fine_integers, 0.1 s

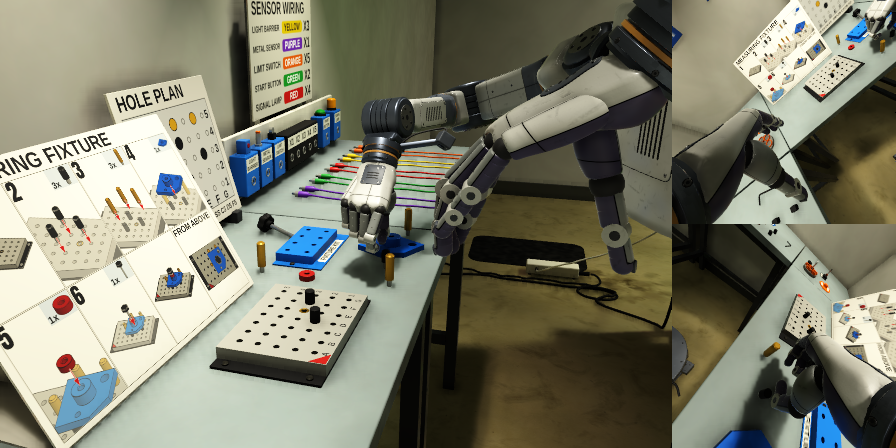R 434 -182 44, 1 1 -100, 41 91 1, 13, tips 17 27 107, 17 67 108, 6 44 74, -10 40 66, -21 39 60. L 397 338 252, 0 -1 -100, -87 50 -1, 96, tips 15 12 123, 21 -106 124, 4 -106 125, -13 -107 122, -28 -104 102. Base. Camera 574 743 415, -7 -94 -33, -100 8 -1
43412,-18161,4439,6623,30664,140,1328,1697,2698,10682,1722,6701,10778,640,4351,7385,-999,4011,6591,-2135,3884,5962,39749,33795,25244,-15756,27178,-92,9600,1503,1200,12308,2108,-10567,12423,398,-10620,12530,-1253,-10690,12154,-2813,-10437,10222,0,0,0

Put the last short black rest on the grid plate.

42055,-20369,4232,6107,30841,-14,1331,1705,2645,10676,1705,6754,10806,639,4356,7386,-1002,4013,6570,-2063,3896,5911,39735,33820,25241,-15754,27175,-63,9600,1502,1197,12309,2112,-10565,12424,398,-10618,12530,-1256,-10691,12154,-2816,-10435,10223,-5,1,1
